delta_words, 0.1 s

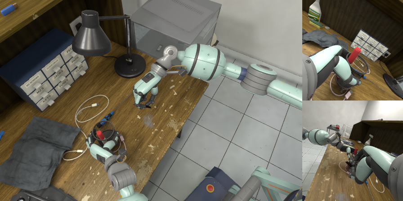R -44 689 413, -11 92 -39, -81 -30 -50, 0, tips 17 37 106, 20 52 108, 7 45 65, -10 42 58. L -200 759 340, 4 42 91, 100 0 -5, 73, tips 15 -3 125, 21 -89 126, 4 -92 125, -12 -89 121. Camera 855, -2 84 54, 100 3 0

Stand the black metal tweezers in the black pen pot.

R right 6 up 22 away 11 tipnear 7 cw 5 tipright 3t500502499i500497499m500499499r500501499 L right 1 away 1 close 15t500477499i500513500m500507499r500504500
